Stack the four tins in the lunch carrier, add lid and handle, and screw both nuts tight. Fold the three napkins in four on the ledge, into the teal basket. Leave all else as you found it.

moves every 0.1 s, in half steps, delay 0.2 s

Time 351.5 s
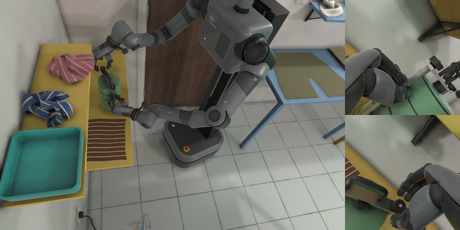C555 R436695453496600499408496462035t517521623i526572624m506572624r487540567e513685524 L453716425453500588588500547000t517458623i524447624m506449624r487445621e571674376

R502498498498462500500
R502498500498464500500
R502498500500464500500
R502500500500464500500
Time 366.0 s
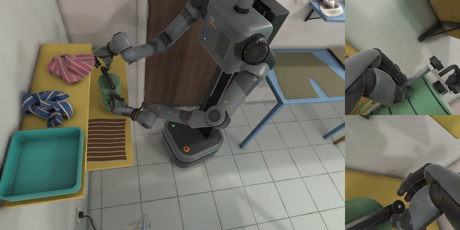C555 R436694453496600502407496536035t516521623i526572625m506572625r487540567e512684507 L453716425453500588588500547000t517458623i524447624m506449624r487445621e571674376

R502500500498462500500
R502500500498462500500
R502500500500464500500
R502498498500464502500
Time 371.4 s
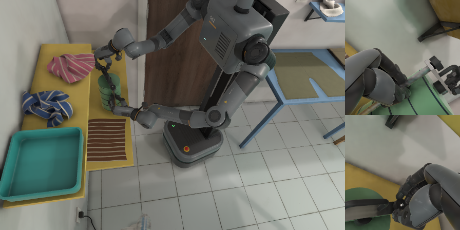C555 R436695453496600500402496518016t516529623i525563625m506561624r487542557e513686513 L453716425453500588588500547000t517458623i524447624m506449624r487445621e572675376

R500496502502534500500
R502496504500522500500
R502496504
hold
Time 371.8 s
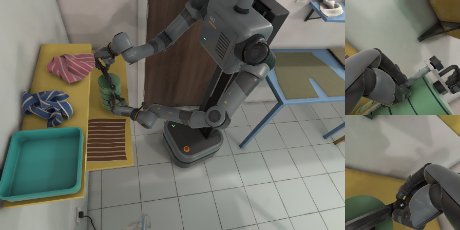C555 R436695453496600502409496540016t516529623i525563624m506561624r487542557e513685507 L453716425453500588588500547000t517458623i524447624m506449624r487445621e572675376

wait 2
Rt502511497i500495498m500496498
Rt499500500i500499500m500499500
Rt500499500i500501500m500501500
Rt500499500i500502500m500502500
Rt500499500i500503500m500503500
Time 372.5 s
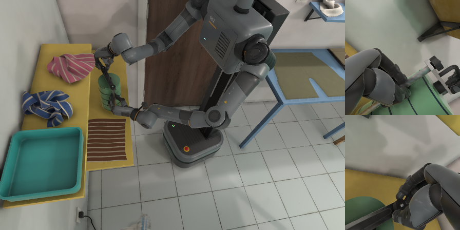C555 R436695453496600502409496541019t516527624i525563625m506562625r487542557e513685506 L453716425453500588588500547000t517458623i524447624m506449624r487445621e572674376

Rt500498500i500503500m500503500
Rt500494499i501507500m500509500r500499503
Rt501494500r500499505
Rt501497500r500499505
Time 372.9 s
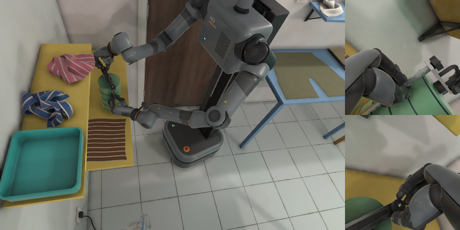C555 R436695454496600502409496541024t516525624i525567625m506565624r487542557e513685507 L453716425453500588588500547000t517458623i524447624m506449624r487445621e572674376

Rr500499506
Rr500499505
hold
R502498500
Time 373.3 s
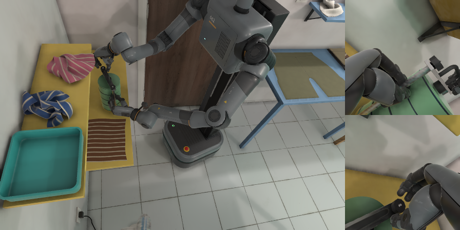C555 R436695454496600502409496541035t516521624i526572624m506572624r487540564e513685507 L453716425453500588588500547000t517458623i524447624m506449624r487445621e572674376

R502494500
R502494500500492500500
R502498500500478500500
R502502500500466500500
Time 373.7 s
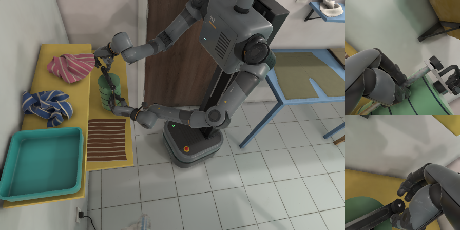C555 R436694454496600502408496540035t516521624i526572624m506572624r487540566e513685507 L453716425453500588588500547000t517458623i524447624m506449624r487445621e572674376

R502500500500462500500e502504538
R502498500500462500500
R502500498500462500500
R502498498500464500500
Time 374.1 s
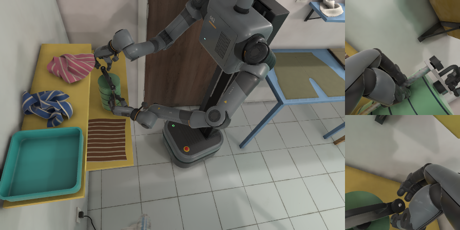C555 R436695454496600501402496520035t516521624i526572624m506572624r487540566e513686512 L453716425453500588588500547000t517458623i524447624m506449624r487445621e572674376

R502498500500464500500
R502498500500462500500
R502500500500464500500
R502500500498464500500
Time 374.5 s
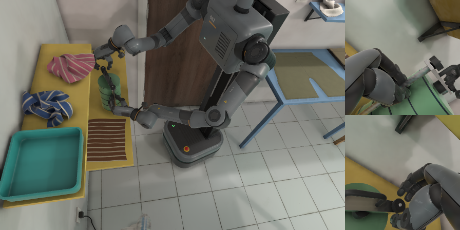C555 R436695454496600500401496489035t516521624i526572624m506572624r487540566e513686521 L453716425453500588588500547000t517458623i524447624m506449624r487445621e571674376

R500498500498464500500
R502498498500462500500
R502498498500462500500
R502498500498462500500
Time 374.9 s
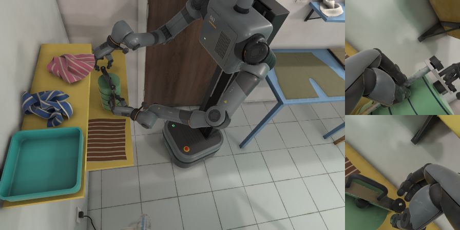C555 R436695454496600499407496462035t516521624i526572624m506572624r487540566e513685526 L453716425453500588588500547000t517458623i524447624m506449624r487445621e571674376

R502498500498464500500
R502498500500464500500
R500500500500464500500e486484523
R500500500500464500500
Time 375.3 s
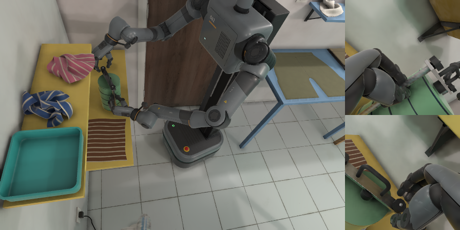C555 R437695453497600497422496438035t516521624i526572624m506572624r487540566e512683530 L453716425453500588588500547000t517458623i524447624m506449624r487445621e571674376

R502500500500464500500
R502500500498462500500
R502500500498462500500
R502500500500472500500
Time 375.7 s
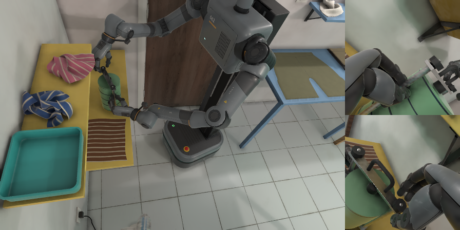C555 R436695453497600497439496421035t516521624i526572624m506572624r487540566e509681533 L453716425453500588588500547000t517458623i524447624m506449624r487445621e572674376

R502498498500488500500
hold
R500500500500500500500
hold
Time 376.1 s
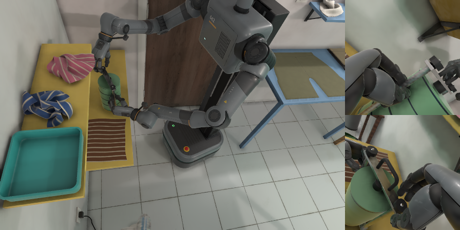C555 R437695453498600496456496410035t516521624i526572624m506572624r487540566e507678534 L453716425453500588588500547000t517458623i524447624m506449624r487445621e572674376

hold
Rt500505500i500496500m500495500
hold
Rt500505500i500496500m500495500
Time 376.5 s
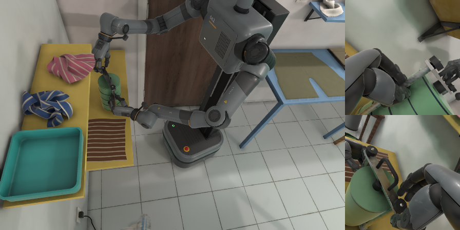C555 R436695453498600496456496410033t516522624i526571624m506571624r487540566e507678534 L453716425453500588588500547000t517458623i524447624m506449624r487445621e572674376

Rt500504500i500496500m500495500
Rt500504500i500496500m500495500
Rt500504500i500496500m500495500
Rt500499500i500496500m500495500
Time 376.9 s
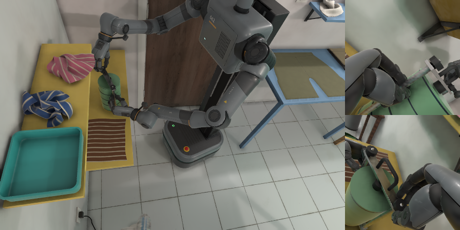C555 R436695453498600496456496410021t516527624i525566624m506564625r487540566e507678534 L453716425453500588588500547000t517458623i524447624m506449624r487445621e572674376

Rt500501500i500499500m500499500
Rt501513497i500495499m500495498r500500499
Rt503524492i499491497m500491495r500500497
R502498500500510500500t504531488i499487495m500487493
R502498498500520500500i499486495r500500497
R502498498500526500500i499485495m500486494r500500497
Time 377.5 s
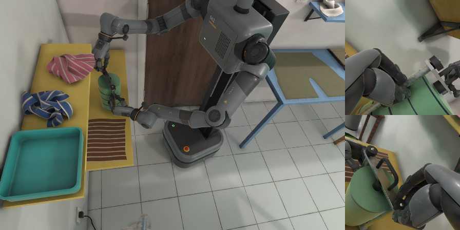C555 R436695453498600496456496410017t516529624i525564625m506562624r487540565e507678534 L453716425453500588588500547000t517458623i524447624m506449624r487445621e572674376

R502498498500526502500r500500497
R502498498500526502500r500500497
R502498500500526500500
R502498498500524500500r500501497
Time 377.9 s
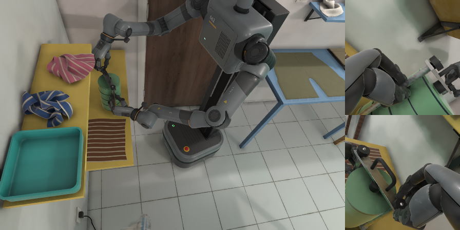C555 R436695453497600496439495421015t516530623i525563624m506561624r487540561e510681534 L453716425453500588588500547000t517458623i524447624m506449624r487445621e572674376

R502498498500524500500
hold
R502498500502504500500r500501499
hold
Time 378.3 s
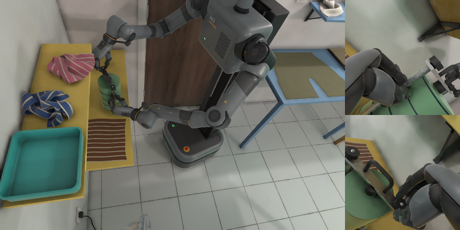C555 R436695453497600496426495433015t516530623i525564624m506561624r487541558e511683532 L453716425453500588588500547000t517458623i524447624m506449624r487445621e572674376

hold
R502498500500512500500
R502498500500522500500
R502498500500526500500
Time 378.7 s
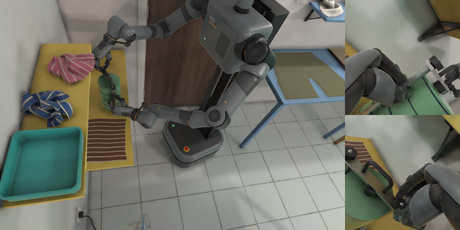C555 R436695453497600497425496434015t516531623i525564624m506561624r487542557e511683532 L453716425453500588588500547000t517458623i524447624m506449624r487445621e572674376

R502498500500526500500
R500498500500526502500
R500498500500526502500
R502498500500526500500
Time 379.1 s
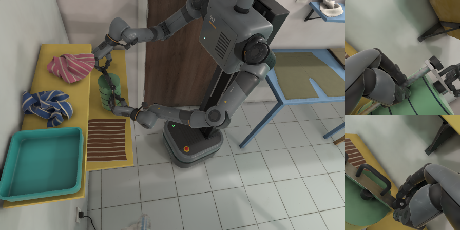C555 R436695453497600498415496447015t516531623i525564624m506561624r487542557e512684530 L453716425453500588588500547000t517458623i524447624m506449624r487445621e572674376

R500498500500524500500
R500498500500514500500
hold
hold
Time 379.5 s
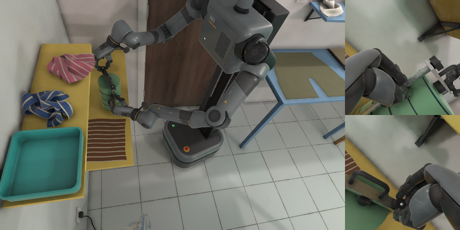C555 R436695453496600498406495465015t516530623i525564624m506561624r487542557e513685526 L453716425453500588588500547000t517458623i524447624m506449624r487445621e572675376

R502498500502510500500
R502498500500522500500
R500498500500526500500
R500498502500526500500
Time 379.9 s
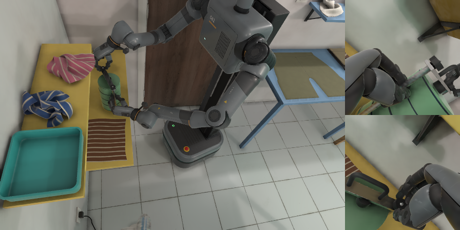C555 R436695453496600499405496471015t516530623i525564625m506561624r487542557e513686524 L453716425453500588588500547000t517458623i524447624m506449624r487445621e572675376

R502498502500526500500 Lt505477489r500505498
R502498502500526500500
R500498502502526500500
R500498502502524500500
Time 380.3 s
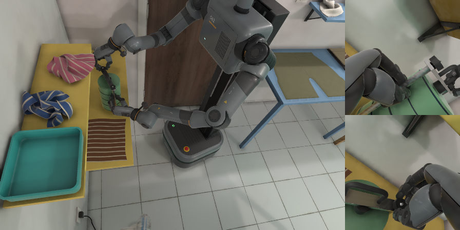C555 R436695453496600499401496490015t516530623i525564625m506561624r487542557e514686520 L453716425453500588588500547000t517459623i524447624m506449624r487445621e572675376

R502498502500514500500
hold
R500498502500502500500
hold
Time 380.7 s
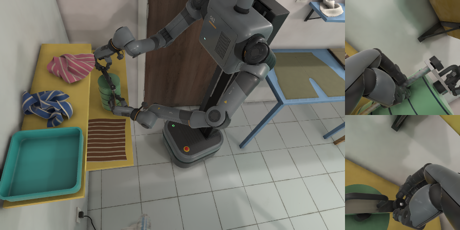C555 R436695453496600500400496503015t516530623i525564625m506561624r487542557e513686517 L453716425453500588588500547000t517459623i524447624m506450624r487445621e572675376

Rt505528489m500487494r500501499
hold
R500498502500508500500
R500496502500518500500
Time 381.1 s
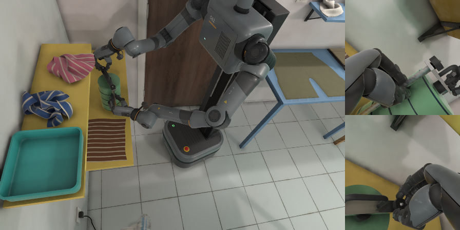C555 R436695453496600500400496504015t517530623i525564624m506561624r486542556e513686517 L453716425453500588588500547000t517459623i524447624m506450624r487445621e572675376

R502496502500524502500
R502496502502524502500
R500496502502524500500
R500496502500524500500
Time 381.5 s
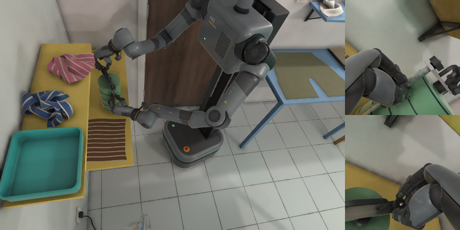C555 R436695453495600500402495517015t518530623i525564625m506560624r486543556e513686513 L453716425453500588588500547000t517459623i524447624m506450624r487446621e572675376

R502496502500524500500
R502496502500522500500
R500496502500514500500
hold
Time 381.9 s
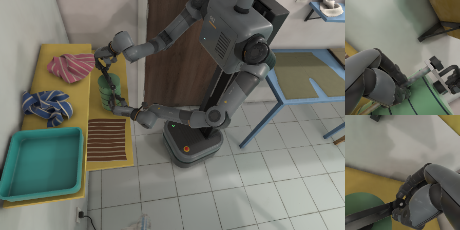C555 R437695453496600502406496534015t518530623i525564625m506560624r486543556e513685508 L453716425453500588588500547000t517459623i524447624m506450624r487446621e572675376

hold
Rt502522493i499488496m500491496
Rt501508498i500496499m500497499
Rt500499500i500501500m500501500
Rt500499500m500501500
Rt500499500i500502500m500502500
Rt500499500i500503500m500503500
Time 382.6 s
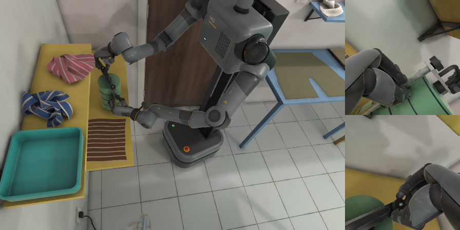C555 R436695454496600502408496538020t518527624i525565625m506561624r486543556e513685508 L453716425453500588588500547000t517459623i524447624m506450624r487446621e572675376

Rt500496499i501506500m500507500r500499502
Rt499493499i501507500m500509500r500499505
Rt499495500i500504500r500497506
Rm500504500r500498506
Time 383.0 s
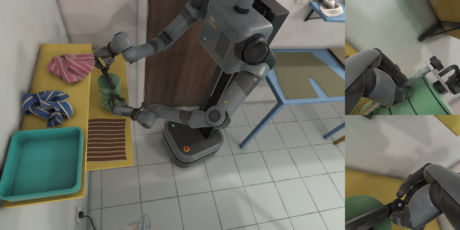C555 R436695454496600502408496538027t517525623i526569625m506566624r487542557e513685508 L453716425453500588588500547000t517459623i524447624m506450624r487446621e572674376

Rt500500501r500499505
Rt500501500r500500504
R502498500
R502496500
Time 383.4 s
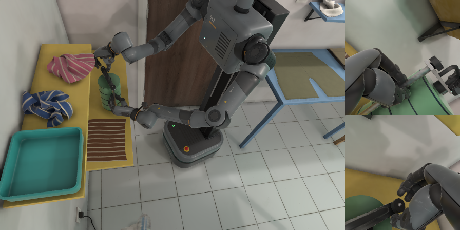C555 R436695454496600502407496538034t517521624i526572625m506572624r487540566e513685508 L453716425453500588588500547000t517459623i524447624m506450624r487446621e572674376

R502494500500498500500
R502496498500484500500
R502500498500470500500
R502502500500464500500
R502498500500464502500e500504538
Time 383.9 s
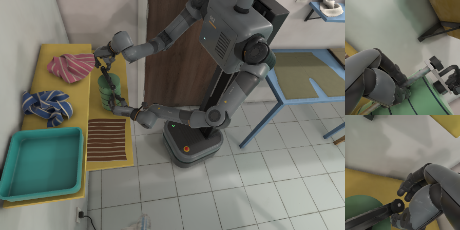C555 R436695454496600502405496530034t517521624i526572625m506572624r487540566e513685510 L453716425453500588588500547000t517459623i524447624m506450624r487446621e572675376

R502498500500464500500
R502498500500464500500
R502500500500464500500
R502498498500464500500
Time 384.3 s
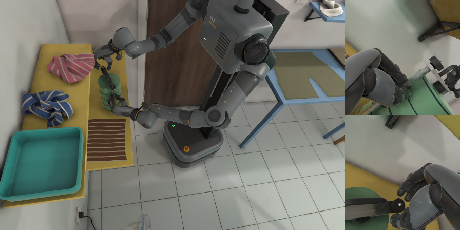C555 R436695454496600501400496507034t517521624i526572625m506572624r487540566e513686516 L453716425453500588588500547000t517459623i524447624m506450624r487446621e572675376

R502498500500464500500
R502500500498464500500
R500498500498464500500
R502498500500464500500
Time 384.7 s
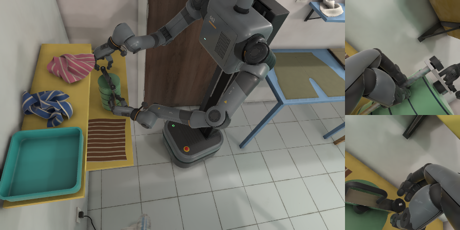C555 R436695454496600500403496476034t517521624i526572625m506572624r487540566e513686524 L453716425453500588588500547000t517459623i524447624m506450624r487446621e572675376

R502498500500464500500
R502498498500464500500
R502498498500464500500
R502498500500464500500
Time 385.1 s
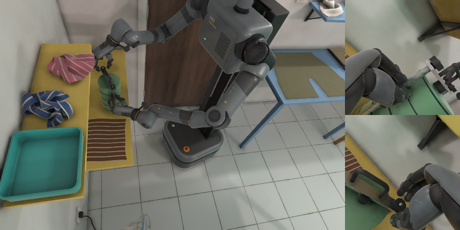C555 R436695454496600498413496451034t517521624i526572625m506572624r487540566e512684529 L453716425453500588588500547000t517459623i524447624m506450624r487446621e572675376

R502500500498464500500
R502500498498464500500
R500500500500464500500
R500500500500464500500
